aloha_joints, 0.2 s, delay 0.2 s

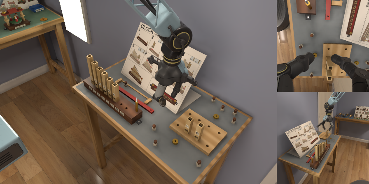R joints 26 34 1 105 1 39 -22, 662 -276 188, 5 0 -100, 100 -6 5, 39, tips 0 -32 176, 30 125 157, 0 30 177, -30 125 157. Torso joints 594. Camera 124 -609 796, 54 49 -68, 67 -74 0
[0.458, 0.594, 0.026, 1.830, 0.014, 0.677, -0.383, 0.26, 0.000, -0.032, 0.176, 0.030, 0.125, 0.157, 0.000, 0.030, 0.177, -0.030, 0.125, 0.157, 0.594]

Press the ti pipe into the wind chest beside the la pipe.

[0.566, 0.720, 0.028, 1.658, 0.013, 0.719, -0.495, 0.26, 0.000, -0.033, 0.175, 0.030, 0.125, 0.157, 0.000, 0.030, 0.178, -0.030, 0.125, 0.157, 0.594]
